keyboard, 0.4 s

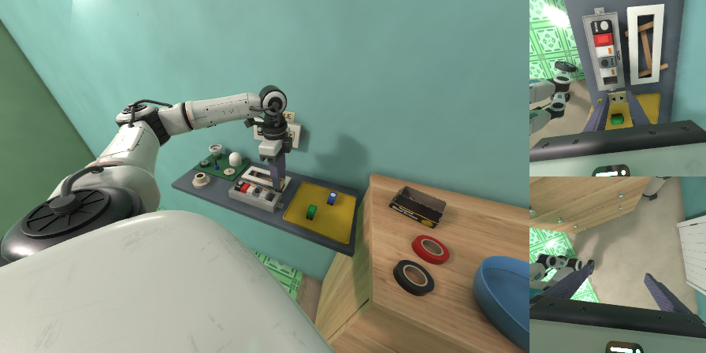R 503 279 -363, 0 100 0, 60 0 -80, 128. L 49 377 460, 12 99 1, 41 -6 91, 39. Base. Head 53 38. Camera 1343, 0 61 79, 100 0 0

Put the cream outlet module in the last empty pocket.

L> a25 f25 s1 e1 l1 x10
